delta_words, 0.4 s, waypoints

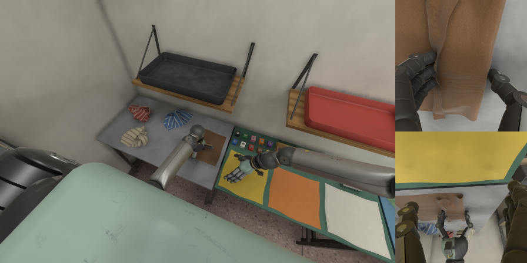R 195 759 298, -46 86 20, -38 1 -92, 126, tips 0 -76 145, 23 74 147, 0 74 147, -23 74 147. L 0 826 422, 1 100 2, -39 2 -92, 77, tips 0 49 145, 23 -42 147, 0 -46 146, -23 -44 147. Base. Head 23 54. Camera 846, 0 82 58, 100 0 0

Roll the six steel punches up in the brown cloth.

R right 0t500501500i500499500m500500500r500500500 L up 1 tipnear 2 tipleft 1 close 16t500493500i500503500m500505500r500505500 B500500500 E499500
